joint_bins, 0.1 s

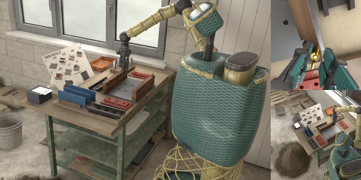R joints 137 20 20 93 -35 -54 -45, 808 -241 880, 0 0 -100, 94 -35 0, 24. Torso joints 487. Base. Camera -482 1338 1654, 54 -72 -43, -79 -61 5

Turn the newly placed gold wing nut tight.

128 128 128 128 128 128 128 91 128 128 128 128
